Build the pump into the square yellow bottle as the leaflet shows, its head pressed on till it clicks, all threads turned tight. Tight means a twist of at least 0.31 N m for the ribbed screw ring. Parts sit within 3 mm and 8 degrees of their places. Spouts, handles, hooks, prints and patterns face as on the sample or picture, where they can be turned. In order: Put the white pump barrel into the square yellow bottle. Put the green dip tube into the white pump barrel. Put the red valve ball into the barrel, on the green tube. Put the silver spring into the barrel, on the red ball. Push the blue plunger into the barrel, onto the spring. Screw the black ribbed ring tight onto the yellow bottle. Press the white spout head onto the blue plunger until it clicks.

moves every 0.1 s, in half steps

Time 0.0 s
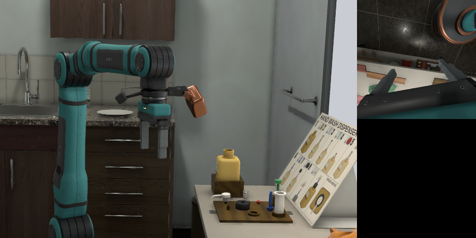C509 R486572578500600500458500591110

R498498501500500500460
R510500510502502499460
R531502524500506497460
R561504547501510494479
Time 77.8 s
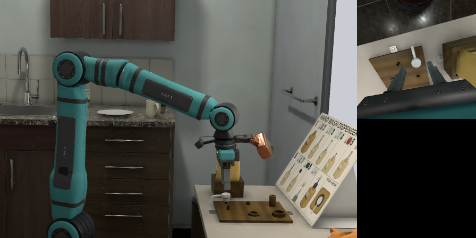C509 R543619664506600502497498600055

R497502500
hold
hold
hold
R498516501
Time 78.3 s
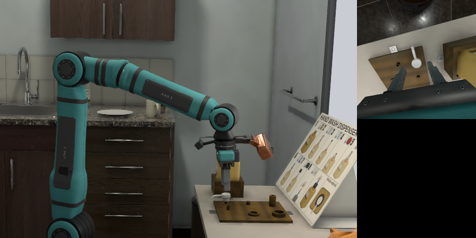C509 R543619664506600502498498600055

R501532502
R501544502
R502544503
R501534502
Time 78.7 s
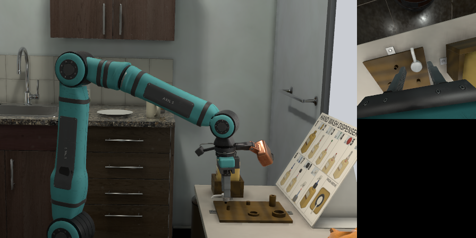C509 R544625664506600502498498600055

R498524501
hold
hold
R498500501
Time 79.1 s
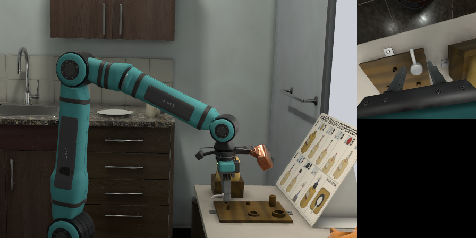C509 R544628664506600502498498600055

hold
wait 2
R498496501499498498460
hold
hold
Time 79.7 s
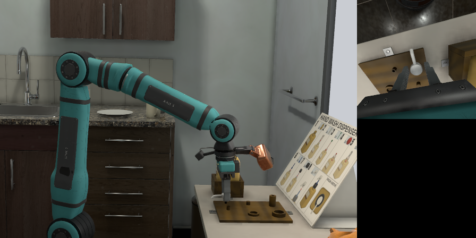C509 R544628664506600502497498600030

R497498500500500500500
hold
hold
R498474501
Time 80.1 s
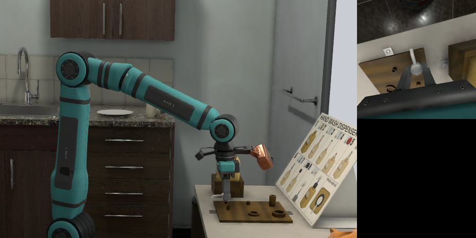C509 R544628664506600502497498600027

R498448504
R498410511498500501500
R500382523500502503500
R502364539
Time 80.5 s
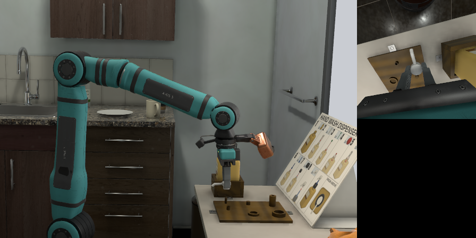C509 R544616665506600501497499600027

R502358556499502506500
R504360575
R506366588499500506500
R508374600499500506500
